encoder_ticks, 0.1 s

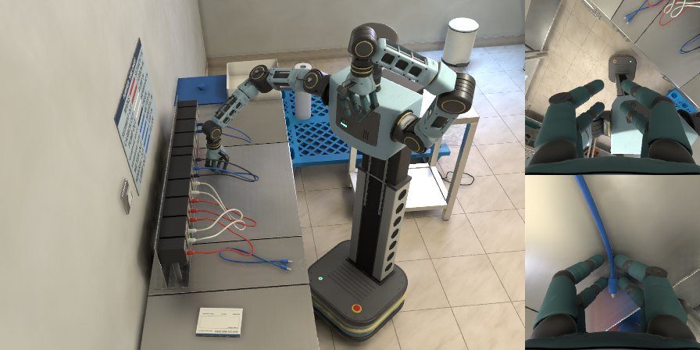R joints 37 77 -68 74 88 -59 -8, 385 -546 885, -1 0 -100, 100 5 -1, 12, tips 19 -18 132, 19 10 131, -19 15 131, -19 -14 131. L joints 168 30 -119 83 -27 115 -40, 315 158 1500, 0 0 -100, 0 -100 0, 22, tips 19 19 131, 19 -19 131, -19 -19 131, -19 19 132. Torso joints 837. Base. Camera 1267 895 2325, -46 -59 -67, -75 66 -6
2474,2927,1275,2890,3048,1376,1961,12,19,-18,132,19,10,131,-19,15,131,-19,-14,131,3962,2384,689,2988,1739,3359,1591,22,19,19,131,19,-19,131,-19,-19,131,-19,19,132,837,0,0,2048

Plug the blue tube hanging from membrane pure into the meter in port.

2472,2919,1273,2881,3047,1382,1960,2,19,-12,131,19,5,131,-19,14,131,-19,-13,131,3960,2380,689,2984,1739,3360,1589,22,19,19,132,19,-19,131,-19,-19,131,-19,19,132,837,0,0,2048
